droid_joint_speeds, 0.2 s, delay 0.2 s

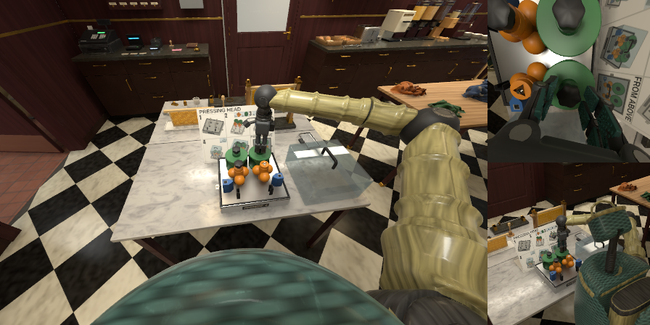R joints 95 45 88 109 93 90 -11, 703 -145 192, 0 0 -100, 97 -25 0, 49. Torso joints 627. Base. Camera 130 -8 695, 68 -7 -73, -10 -100 0

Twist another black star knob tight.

[0.01, 0.00, 0.01, 0.00, 0.01, 0.01, -1.90, 0.56, -0.006, 0.000, 0.000, 0.00]
